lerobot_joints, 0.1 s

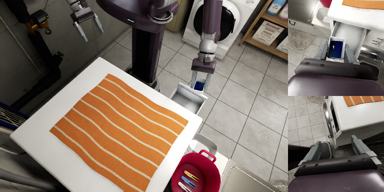R joints -4 3 39 125 91 39 10, 329 -30 1076, 15 64 -76, 99 -9 11, 94. L joints 74 3 57 99 106 26 11, 259 540 1039, 52 31 -79, 18 -95 -25, 49. Torso joints 825. Camera 793 552 1700, -45 -24 -86, -56 82 6
{"right_j1.pos": -3.9, "right_j2.pos": 3.1, "right_j3.pos": 38.8, "right_j4.pos": 124.8, "right_j5.pos": 91.1, "right_j6.pos": 38.6, "right_j7.pos": 10.5, "right_grip.pos": 100, "left_j1.pos": 73.8, "left_j2.pos": 2.7, "left_j3.pos": 57.1, "left_j4.pos": 98.8, "left_j5.pos": 106.3, "left_j6.pos": 25.7, "left_j7.pos": 11.0, "left_grip.pos": 52, "t1.pos": 824.5}

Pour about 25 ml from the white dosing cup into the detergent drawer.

{"right_j1.pos": -3.9, "right_j2.pos": 3.1, "right_j3.pos": 38.8, "right_j4.pos": 124.8, "right_j5.pos": 91.1, "right_j6.pos": 38.6, "right_j7.pos": 10.5, "right_grip.pos": 100, "left_j1.pos": 72.7, "left_j2.pos": 4.0, "left_j3.pos": 55.6, "left_j4.pos": 97.6, "left_j5.pos": 101.5, "left_j6.pos": 23.5, "left_j7.pos": 8.5, "left_grip.pos": 47, "t1.pos": 824.5}
